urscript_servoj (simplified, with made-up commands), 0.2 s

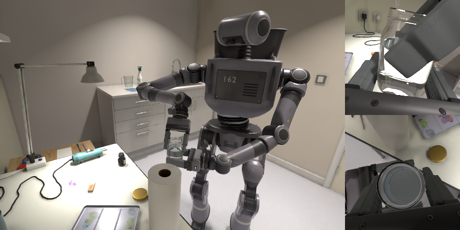R joints 59 53 -73 124 -141 76 66, 465 -206 198, 57 6 -82, 9 -100 -1, 66. L joints 39 -10 -56 45 -49 39 -108, 463 -219 156, 11 -99 -1, -99 -11 1, 70. Torso joints 388. Camera 1073 12 566, -88 -34 -33, -37 93 3
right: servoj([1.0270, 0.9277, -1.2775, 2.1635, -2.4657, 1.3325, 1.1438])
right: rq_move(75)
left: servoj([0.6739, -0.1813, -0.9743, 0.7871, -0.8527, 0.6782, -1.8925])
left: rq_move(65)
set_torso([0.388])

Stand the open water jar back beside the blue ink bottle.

right: servoj([1.0276, 0.9280, -1.2769, 2.1650, -2.4656, 1.3334, 1.1443])
right: rq_move(103)
left: servoj([0.6742, -0.1798, -0.9756, 0.7914, -0.8530, 0.6760, -1.8901])
left: rq_move(0)
